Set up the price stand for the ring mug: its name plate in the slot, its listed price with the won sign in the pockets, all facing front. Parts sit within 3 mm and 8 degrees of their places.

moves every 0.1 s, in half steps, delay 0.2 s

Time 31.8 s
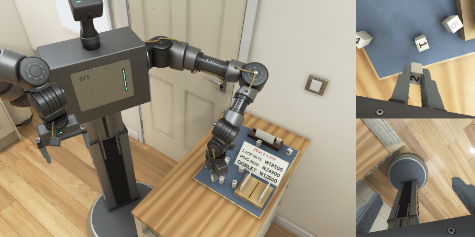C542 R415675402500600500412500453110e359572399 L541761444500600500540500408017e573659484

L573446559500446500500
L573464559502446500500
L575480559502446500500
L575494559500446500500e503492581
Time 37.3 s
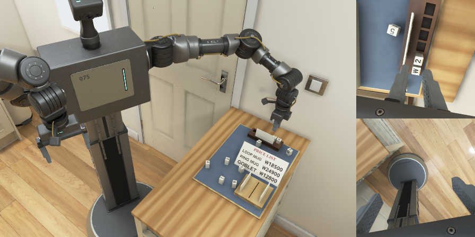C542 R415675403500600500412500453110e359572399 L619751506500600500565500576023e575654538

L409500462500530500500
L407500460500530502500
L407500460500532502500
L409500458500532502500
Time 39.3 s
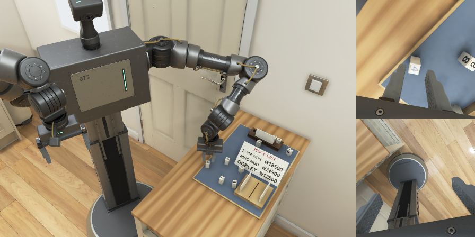C542 R415675402500600500412500453110e359572399 L535766469500600500599500488032e576664502

hold
hold
L500520500500498498500
L500538502500496498500
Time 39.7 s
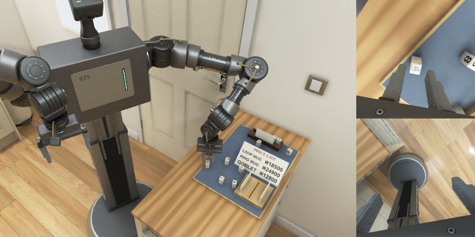C542 R415675402500600500412500453110e359572399 L535766469499600500599501488032e576664501

L500536502500496500500
L502522500500498500468
L500510500
hold
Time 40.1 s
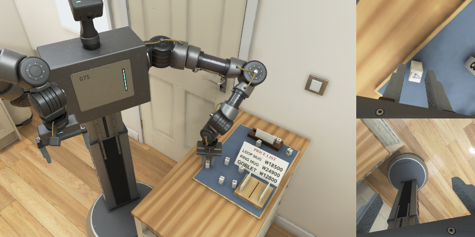C542 R415675402500600500412500453110e359572399 L535772469500600500600500491032e576668501

hold
hold
L500494500
L504484502500504502500
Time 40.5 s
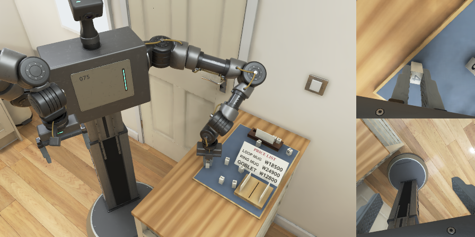C542 R415675402500600500412500453110e359572399 L535773469500600501600500490017e575669500

L515462507500512500500
L529442515500520500500e513452537
L546426524500536500500e514442566
L563422534500548500500e510440589
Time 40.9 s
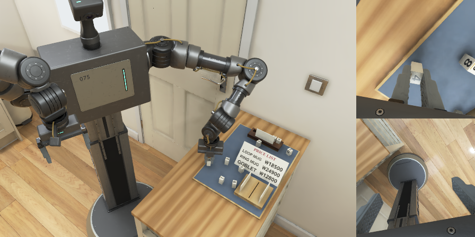C542 R415675402500600500412500453110e359572399 L537768470500600500599500485017e576666503

L577420541500556500500e502446607
L580426543500560500500e494454606
L582444544500562500500
L581466541500562498500
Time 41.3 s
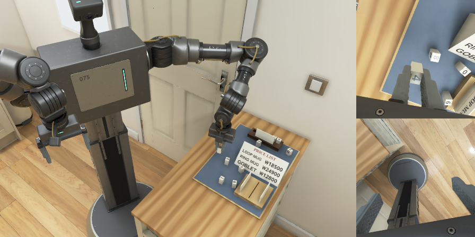C542 R415675402500600500412500453110e359572399 L551752477499600500588500452017e578654520

L581484541500562498500
L581496541502562498500
L581500541502562500500
L581500541500562500500
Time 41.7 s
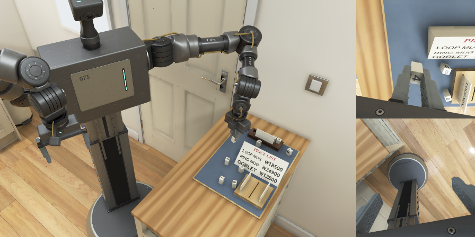C542 R415675402500600500412500453110e359572399 L568745486499600500559500419017e575651539

L580500543500562498500
L580500543500562498500
L580500543500562498500
L581500541500562500500
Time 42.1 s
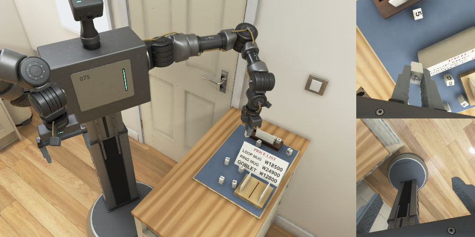C542 R415675402500600500412500453110e359572399 L585745494499600500519500402017e573651547

L581500541500562500500
L581500541500562498500
L579504541500560498500
L573510539500558498500
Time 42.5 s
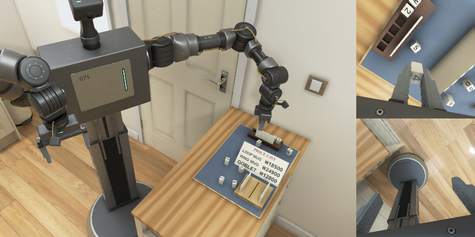C542 R415675402500600500412500453110e359572399 L601745503499600500475500403017e572652549

L558528529500546498500
L542546520500534498500
L523562512500520500500e511508465
L510568505e509514465
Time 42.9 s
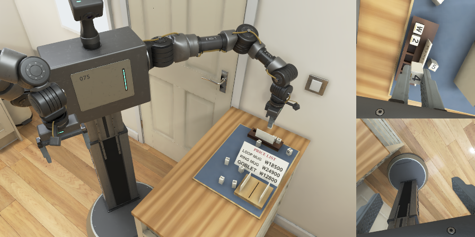C542 R415675403500600500412500453110e359572399 L615750510500600500443500418017e573652546

L502564500e507520470
L498554500e504526478
L498534500e501518488
L498516500e500510496
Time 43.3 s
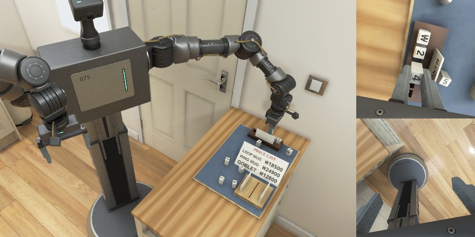C542 R415675402500600500412500453110e359572399 L617763511499600500438500422017e575655538

Le500502500
L500500500
hold
hold
hold
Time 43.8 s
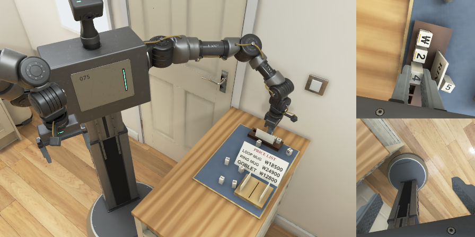C542 R415675402500600500412500453110e359572399 L617766511500600500438500422017e575658536

L498502500
L498504500
L500508500
L500512500
L500516500
L500518500
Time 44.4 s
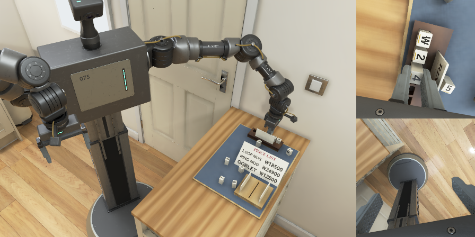C542 R415675402500600500412500453110e359572399 L617767511500600500438500422017e576658536

L500512498
L498504500
hold
hold
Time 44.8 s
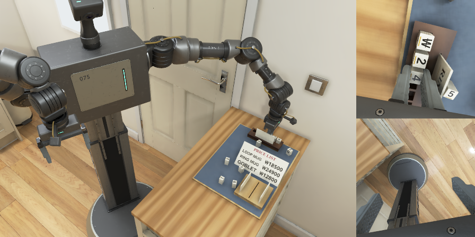C542 R415675402500600500412500453110e359572399 L617771511500600500438500422017e576660534

L500500500500500500510
L500500500500500500506
hold
hold
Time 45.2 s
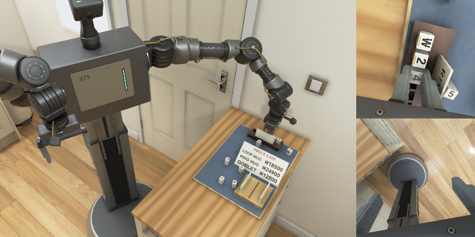C542 R415675402500600500412500453110e359572399 L617771511500600500438500422017e576660534

L500496500
L500488500
L500472500
L498448500
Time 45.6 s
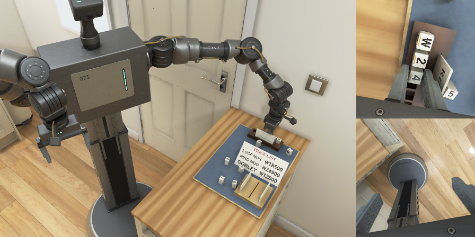C542 R415675402500600500412500453110e359572399 L617770511500600500438500422023e576660534

L500430500
L498422500
L491432489500492500500
L478454472500478500500
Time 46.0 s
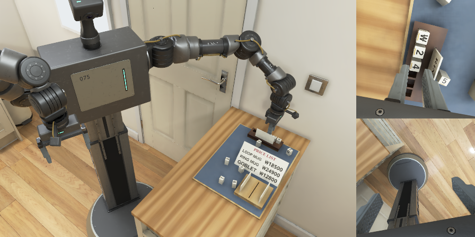C542 R415675402500600500412500453110e359572399 L617759511500600500438500422023e575656539

L462476450500462500509
L446490429502444500500
L435498414500432502500
L432500410500428502500e514496459
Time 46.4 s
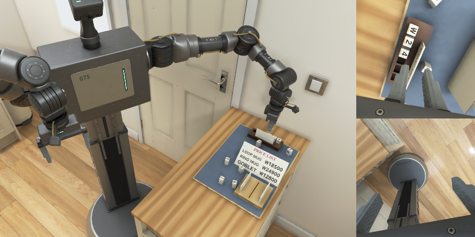C542 R415675403500600500412500453110e359572399 L612750504500600500454500411027e574653543

L430500409500426500500
L430498407500426500500
L430500411500426500500
L430500409500426500500
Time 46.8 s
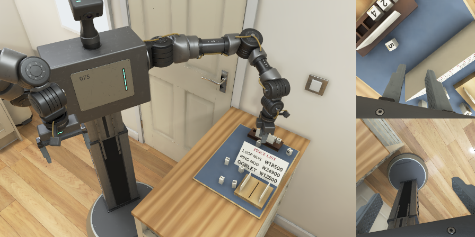C542 R415675402500600500412500453110e359572399 L597750485500600500504500400032e576652536

L430500409500426502500
L430500409500426502500e507504418
Re498502502 L430502409500426500500
L432500410500426500500
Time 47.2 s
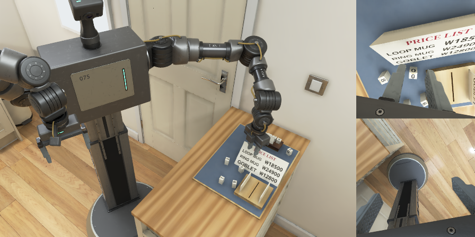C542 R415675402500600500412500453110e359572399 L581750464500600500559500419032e578654518

L433512414498428500500
L437534420500432500500
L449556437500446500500
L470568459500466500500
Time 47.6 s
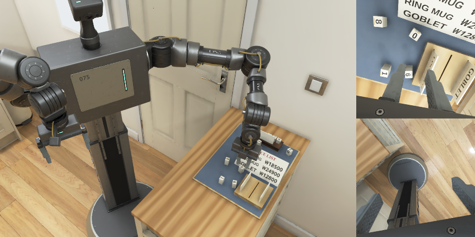C542 R415675402500600500412500453110e359572399 L569752449500600500588500453032e578656504

L486562483498484500500
L496542496498494500500
L500520502
L500506502
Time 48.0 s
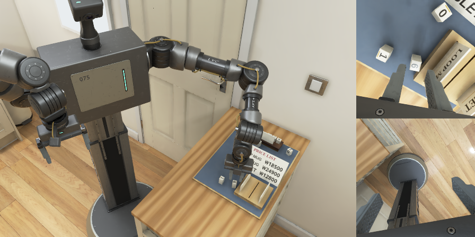C542 R415675402500600500412500453110e359572399 L563765441500600500596500473032e575664492

hold
hold
hold
L500516500
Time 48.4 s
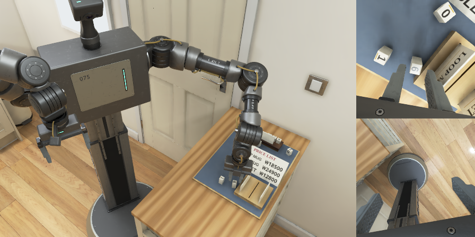C542 R415675402500600500412500453110e359572399 L563766441500600500596500473032e574666492

L502528500
L500528502
L500518500
hold
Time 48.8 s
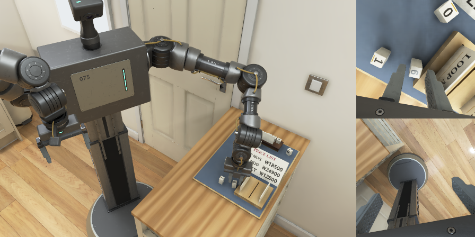C542 R415675402500600500412500453110e359572399 L563770441500600500596500473032e574668491

hold
hold
L500500500500500500468
L500500500
hold
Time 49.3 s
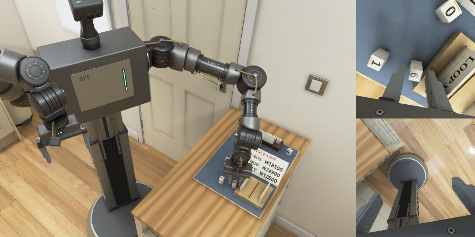C542 R415675402500600500412500453110e359572399 L563772441500600500596500473032e573669491

hold
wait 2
L500496500
L500490500
L502472504500498500500
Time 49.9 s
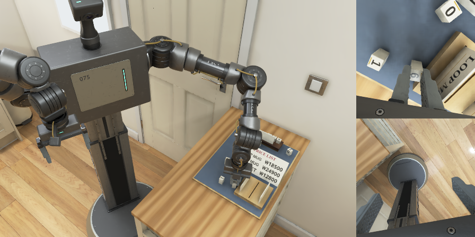C542 R415675402500600500412500453110e359572399 L563772441500600500596500473017e573669491

L505450510500494500500
L516430524500488502500
L528420543500482502500e517452554
L537418560500474500500e517446574
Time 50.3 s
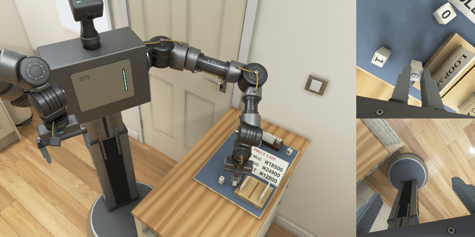C542 R415675402500600500412500453110e359572399 L564766442500600500597500475017e575666493

L544422570500470500500
L547436575502466500500
L549458575502466500500
L549478577502466500500
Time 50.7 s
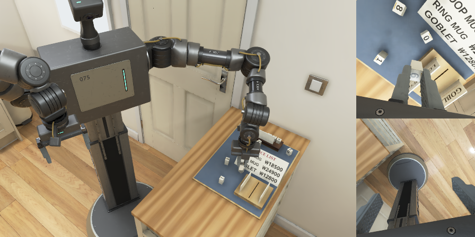C542 R415675402500600500412500453110e359572399 L571750453500600499600500491017e578656508

L549494575500466500500
L551498575500466500500
L551500577500466500500
L549500579500466500500
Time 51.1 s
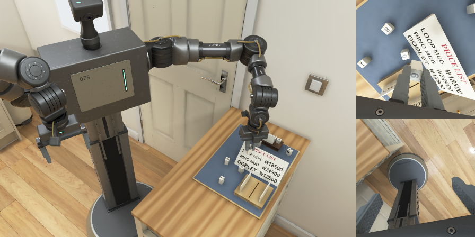C542 R415675402500600500412500453110e359572399 L581744468500600500599500516017e578653524

L547500577500466500500
L549500575500466498500
L549500575502466498500
L549500575502466500500
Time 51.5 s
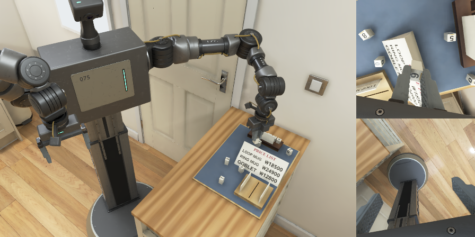C542 R415675403500600500412500453110e359572399 L591744484499600500592501539017e575653538

L549500575500466500500
L549502575500466498500
L546504572500468498500
L540516566500470500500
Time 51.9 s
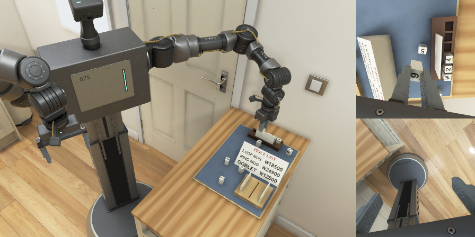C542 R415675402500600500412500453110e359572399 L603744502500600500577500563017e572652549

L532532549500478500500
L521552532500486500500
L511568515500492498500
L504570504
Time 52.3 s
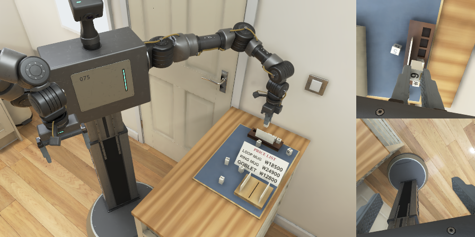C542 R415675403500600500412500453110e359572399 L611749514500600500564500577017e571653550

L500562500
L500546500500500500500e510510475
L500526500
L500510498
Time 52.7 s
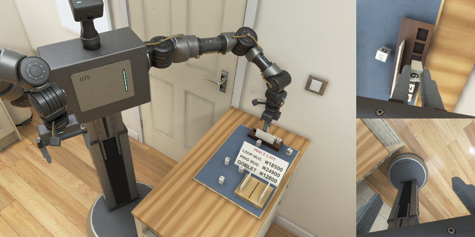C542 R415675402500600500412500453110e359572399 L612761515500600500562500578017e573656547

hold
hold
hold
L500500500
